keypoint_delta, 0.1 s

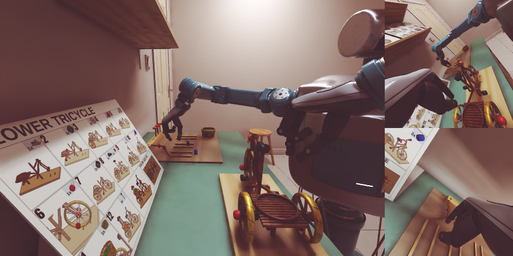R -80 236 741, 16 99 4, -94 14 31, 13, tips 15 28 124, 15 67 125, 7 44 74. L 185 125 301, -19 97 17, 49 25 -83, 0, tips 15 -37 124, 16 -57 126, 6 -44 74. Base. Camera 1121, 0 25 97, 100 1 0

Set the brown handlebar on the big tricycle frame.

R501500511484503484488501493t501500500i500500500m500500499 Lt500500500i500500499m500500499 B500500500
